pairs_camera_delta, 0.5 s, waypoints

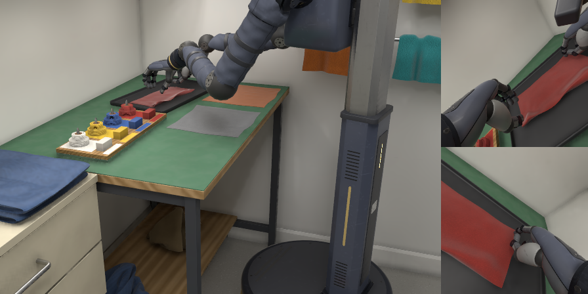R -157 -250 2149, -4 92 40, -86 -24 46, 0, tips 33 78 95, 29 109 121, 6 40 64, -10 38 59, -22 37 55. L -232 -221 1908, -27 82 50, 77 50 -40, 29, tips 15 -25 124, 21 -69 125, 4 -69 125, -12 -69 122, -27 -72 109. Base. Camera 596, 0 -93 -38

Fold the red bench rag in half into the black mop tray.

R: position x=-2 y=-22 z=-33 rotation rx=+0.0 ry=+0.1 rz=+0.0 thumb thumb_x=+0 thumb_y=+0 thumb_z=+0 index index_x=+0 index_y=+0 index_z=+0 middle middle_x=+0 middle_y=+0 middle_z=+0 ring ring_x=+0 ring_y=-1 ring_z=+0 little little_x=+0 little_y=+0 little_z=+0 | L: position x=-1 y=+0 z=+0 grip=+1 thumb thumb_x=+0 thumb_y=+0 thumb_z=+0 index index_x=+0 index_y=+0 index_z=+1 middle middle_x=+0 middle_y=-1 middle_z=+0 little little_x=+0 little_y=+0 little_z=+0 | base forward=+0 left=+0 turn_left=+0.0
